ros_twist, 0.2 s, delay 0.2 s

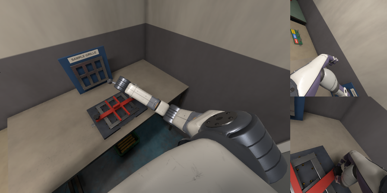R 605 -295 62, 0 -1 -100, 52 -86 1, 14, tips 8 27 123, 15 67 125, 7 45 63, -10 43 56, -22 42 51. L 573 182 462, 85 -51 -10, -48 -85 20, 96, tips 15 12 123, 21 -106 124, 4 -106 125, -13 -107 122, -28 -104 102. Base. Head -37 48. Camera 114 -47 645, 54 -40 -74, -60 -80 0

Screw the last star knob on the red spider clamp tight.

right_twist: {linear: {x: 0.000, y: 0.000, z: 0.000}, angular: {x: 0.00, y: 0.00, z: 0.00}}
right_gripper: {position: 0.015}
right_thumb: {thumb_x: -0.047, thumb_y: -0.096, thumb_z: 0.023}
right_index: {index_x: -0.010, index_y: 0.085, index_z: 0.021}
right_middle: {middle_x: 0.000, middle_y: 0.000, middle_z: 0.000}
right_ring: {ring_x: 0.000, ring_y: 0.000, ring_z: 0.000}
right_little: {little_x: 0.000, little_y: 0.000, little_z: 0.000}
left_twist: {linear: {x: 0.000, y: 0.000, z: 0.000}, angular: {x: 0.00, y: 0.00, z: 0.00}}
left_gripper: {position: 0.096}
left_thumb: {thumb_x: 0.000, thumb_y: 0.000, thumb_z: 0.000}
left_index: {index_x: 0.000, index_y: 0.000, index_z: 0.000}
left_middle: {middle_x: 0.000, middle_y: 0.000, middle_z: 0.000}
left_ring: {ring_x: 0.000, ring_y: 0.000, ring_z: 0.000}
left_little: {little_x: 0.000, little_y: 0.000, little_z: 0.000}
cmd_vel: {linear: {x: 0.000, y: 0.000}, angular: {z: 0.00}}
head: {pan: 0.00, tilt: 0.00}
